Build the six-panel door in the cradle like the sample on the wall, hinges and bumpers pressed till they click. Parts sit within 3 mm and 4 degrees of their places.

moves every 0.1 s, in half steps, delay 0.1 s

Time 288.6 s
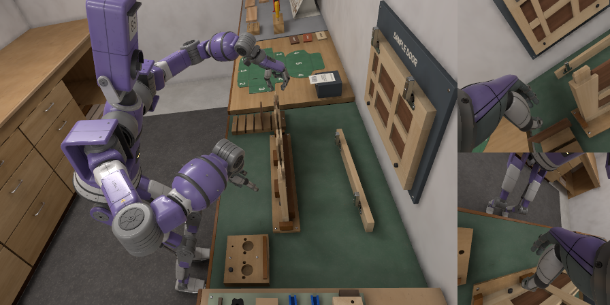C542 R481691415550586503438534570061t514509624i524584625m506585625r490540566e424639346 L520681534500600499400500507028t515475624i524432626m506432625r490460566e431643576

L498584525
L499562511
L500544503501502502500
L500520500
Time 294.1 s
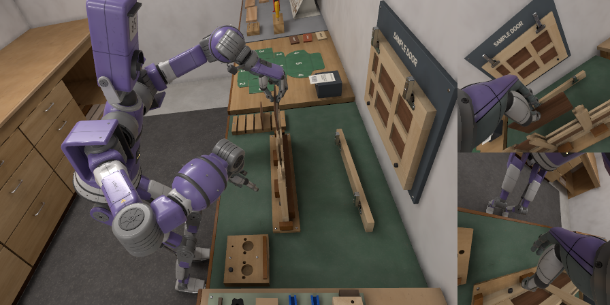C542 R481691415550586503438534570061t514509624i524584625m506585625r490540566e424639346 L513642461505600499400505507001t515463624i524447625m506446625r490456555e465621531

L500504497507494505500
L500506497
L500510500501498502500
L500512500
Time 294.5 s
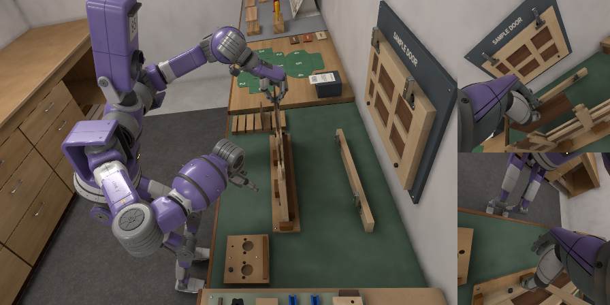C542 R481691415550586503438534570061t514509624i524584625m506585625r490540566e424639346 L513644461502600503400502504001t515463624i524447625m506446625r490456555e465621529

L500512500
L500510500
L500510500
L500512500
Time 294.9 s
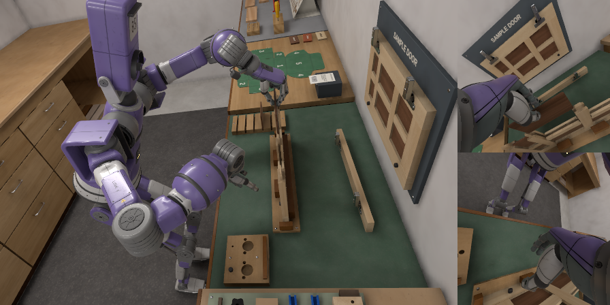C542 R481691415550586503438534570061t514509624i524584625m506585625r490540566e424639346 L513646461502600503400502504001t515463624i524447625m506446625r490456555e465622529

L500512500
L500512500
L500510500
L500510500
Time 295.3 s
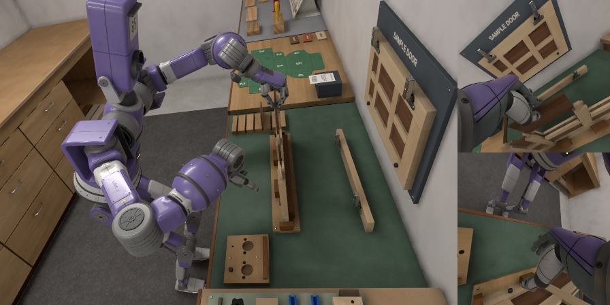C542 R481691415550586503438534570061t514509624i524584625m506585625r490540566e424639346 L513649461502600503400502504001t515463624i524447625m506446625r490456555e466624530

L500510500
L500512500
L500512500t503484494
L501512502
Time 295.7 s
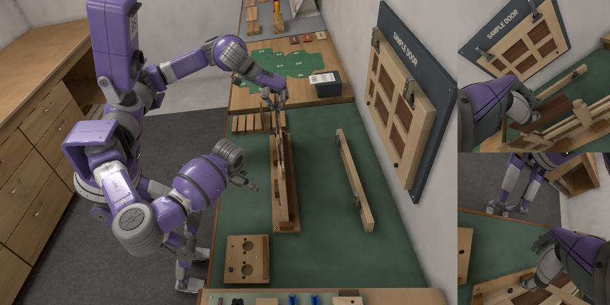C542 R481691415550586503438534570061t514509624i524584625m506585625r490540566e424639346 L513651461502600503400502504001t515463624i524447625m506446625r490456555e466625530

L501510502
L500508500e498496504
hold
hold
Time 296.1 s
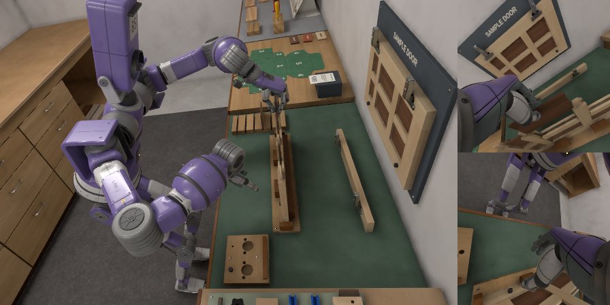C542 R481691415550586503438534570061t514509624i524584625m506585625r490540566e424639346 L513653461502600503400502504001t515463624i524447625m506446625r490456555e466626531

hold
hold
L499512498
L499528498
L500544500
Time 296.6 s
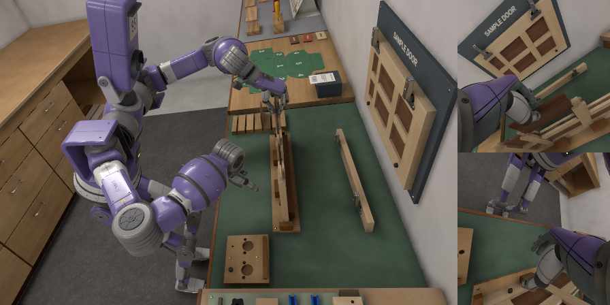C542 R481691415550586503438534570061t514509624i524584625m506585625r490540566e424639346 L513656461502600503400502504001t515463624i524447625m506446625r490456555e466627531

L500554500502500499500
L498556501
L500550500
L500536500
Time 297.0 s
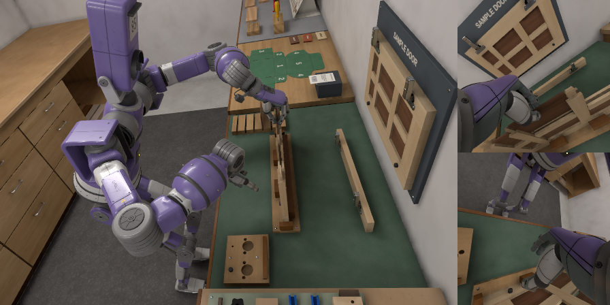C542 R481691415550586503438534570061t514509624i524584625m506585625r490540566e424639346 L513666461503600503400503504001t515463624i524447625m506446625r490456555e466632532

L500524500
L500510500
hold
hold
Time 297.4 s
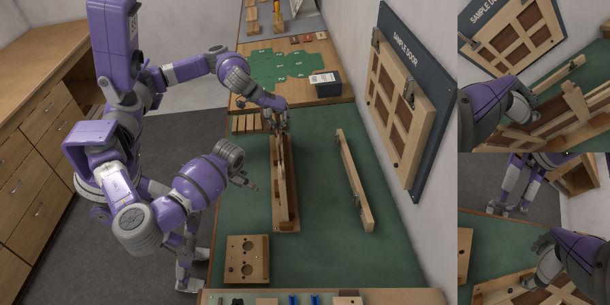C542 R481691415550586503438534570061t514509624i524584625m506585625r490540566e424639346 L513671461503600503400503504001t515463624i524447625m506446625r490456555e466635532

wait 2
L500502500496502501500
L500504503491506502500
L500506506493506504500
hold
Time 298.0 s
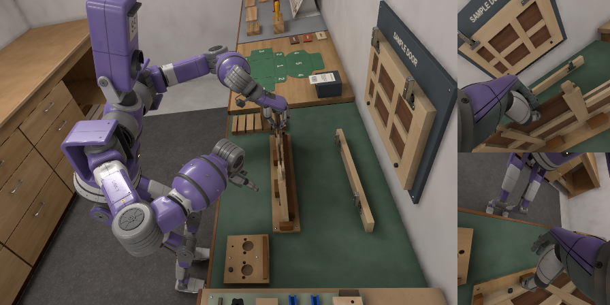C542 R481691415550586503438534570061t514509624i524584625m506585625r490540566e424639346 L513671461502600500400502506001t516463624i524447625m506447625r490456555e465636534

L501508502
L501508502500500500500
L500500500i497510496
hold
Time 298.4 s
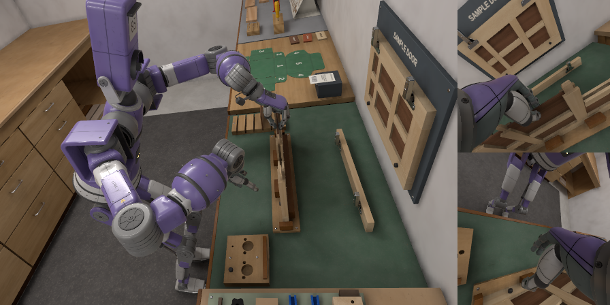C542 R481691415550586503438534570061t514509624i524584625m506585625r490540566e424639346 L513671461501600498400501507001t516463624i524447625m506447625r490456555e465636535

hold
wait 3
R500500497 Lt502485495
R496502490500498503500 Lt501493498i499505499m500503499
R493502477499496508500 Lt500501500i500499500m500499500
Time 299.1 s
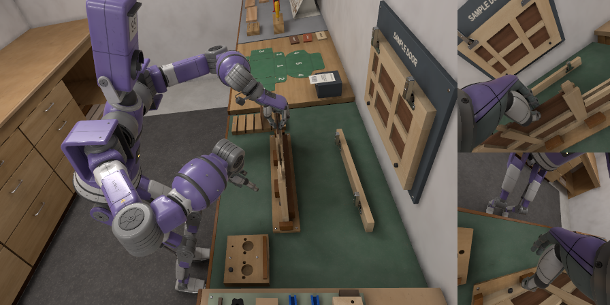C542 R481691414550586503437534570061t514509624i524584625m506585625r490540566e423639346 L513671461501600499400501507001t516463624i524447625m506447625r490456555e465636535

R489504462498494513500
R487506448496494517500 Lt500501500i500498500m500498500
R482506436497492521500 Lt500501500i500498500m500498500
R481506429497490524500 L500496500t500503500i500497500m500497500
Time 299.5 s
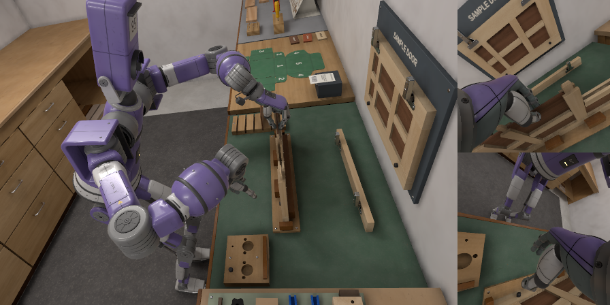C542 R478692407543590503432529567061t514509624i524584625m506585625r490540566e421639345 L513671461501600499400501507005t515465624i524445626m506445625r490456555e465636535

R482508433496490522500 L500482500t500509500i500489500m500490500r500502504
R484508445496492520500 L500466503t500510500i500488500m500488500r500501505
R489504462498496513500 L493450517t500506500r500501505
R493502474498498510500e500494500 L486436533r500501506
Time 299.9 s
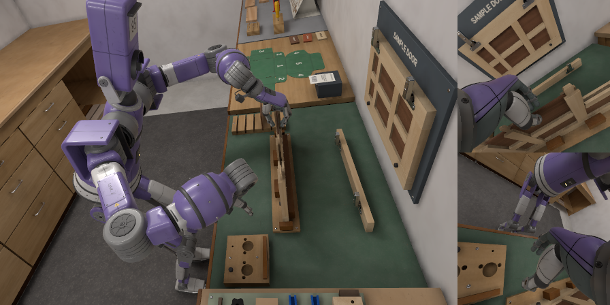C542 R474694393527596504424519562061t514509624i524584625m506585625r490540566e419640343 L513667461501600498400502507021t515472624i524436626m507436625r490458558e465635535

R497502487498498504500 L476436561499500498500
L467450584r500501504
R498500501 L467470600500498500500e454490585
L470486606e445500587
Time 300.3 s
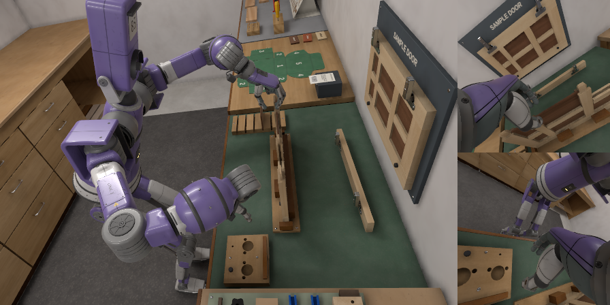C542 R473694389523597503422517560061t514509624i524584625m506585625r490540566e418639343 L507653476503600498400503507028t515474624i524432626m507432625r490459565e457629550

L471506607501498502500e435512590
L475522609501496502500e428520585
L480538605r500500501e423522577
L484546601501498502500e418522571
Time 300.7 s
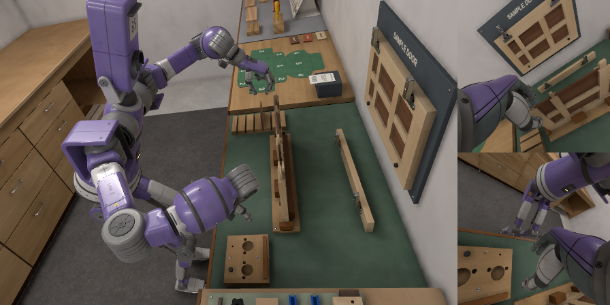C542 R473694389523597503422517561061t514509624i524584625m506585625r490540566e418639343 L501656500502600498400503504028t515474624i524432626m507432625r490459565e442633569

L487556595501498502500e418522561
L490564593e417522553
Re503498500 L494570585501500502500e423516540
L497578582e430512532
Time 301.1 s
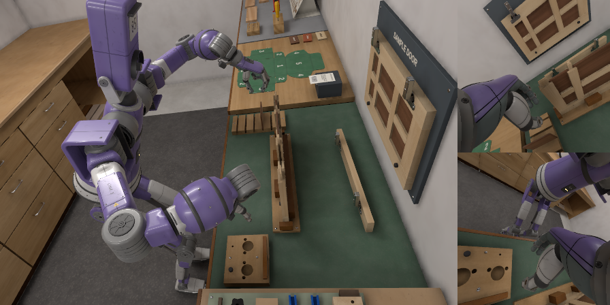C542 R473694389523597503422517561061t514509624i524584625m506585625r490540566e418640343 L499667518502600499400502504028t515474624i524432626m507432625r490459566e428636578

L503584574501502502500
L505592567501504502500t500501500
L506586553501504502500
L506578537501504502500
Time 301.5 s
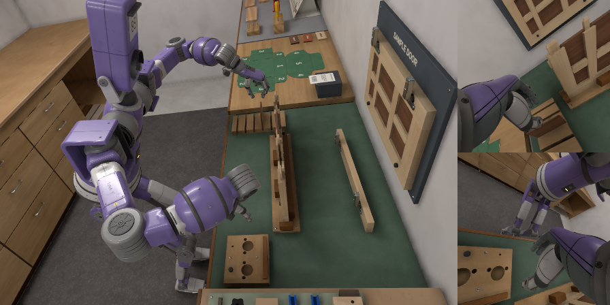C542 R473694389523597503422517560061t514509624i524584625m506585625r490540566e418639343 L499687536500600500400500506028t515475624i524432626m507432625r490459566e414640584

L504560517
L502540506
L500522500
hold
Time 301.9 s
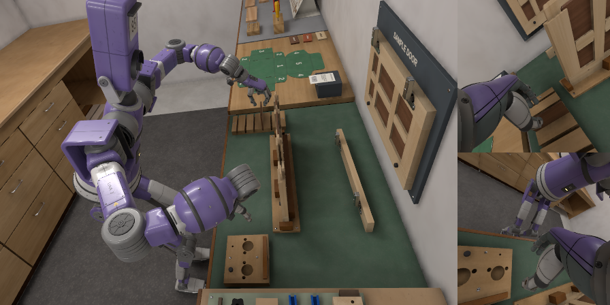C542 R473694389523597503422517561061t514509624i524584625m506585625r490540566e418639343 L500699540500600500400500507029t515475624i524432626m507432625r490459566e414641584

L500500500
hold
hold
hold
L503514500t500496500i500506500m500505500
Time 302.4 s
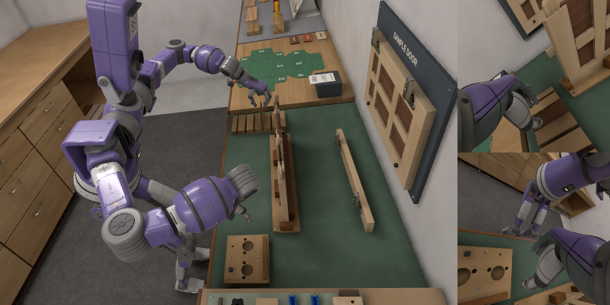C542 R473694389523597503422517560061t514509624i524584625m506585625r490540566e418639343 L500699540500600500400500507029t515475624i524432626m507432625r490459566e414641584

L504528499
L503534500t500496500i500506500m500505500
L503530500t500496500i500506500m500505500
L502518499i500506500m500505500
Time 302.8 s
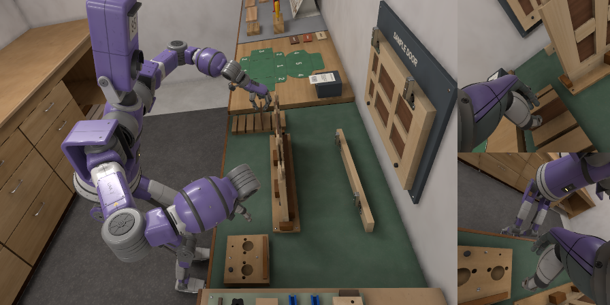C542 R473694389523597503422517560061t514509624i524584625m506585625r490540566e418639343 L500705540500600500400500507019t515471624i524438626m506437625r490459566e415643584

Lt500497500i500506499m500505500
Lt499496500i500506499m500505500
Li500506500m500505500
Lt500496500m500505500
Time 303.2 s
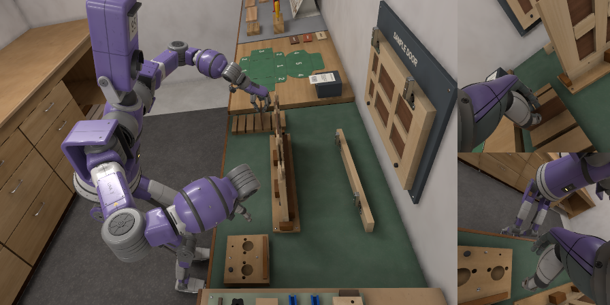C542 R473694389523597503422517560061t514509624i524584625m506585625r490540566e418639343 L500706540500600500400500507008t515467624i524446625m507443625r490459566e415643584

Lt500496500m500505500
Lt501496499i499502499m500501499
Lt501490497i498505498m499503498r500500498
Lt502484494i498508496m499505496r500500497
Lt502484494i498509496m499507496
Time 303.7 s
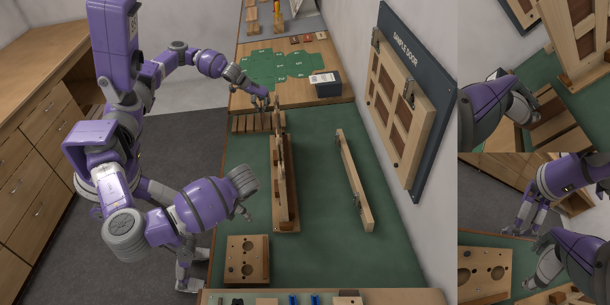C542 R473694389523597503422517560061t514509624i524584625m506585625r490540566e418639343 L500706540500600500400500507002t515464624i524447626m506447625r490459565e415643584

L500498500t502484494i498510496m500508496r500500497
L500484500m500507497r500500497
L500464500
L498440501r500500497
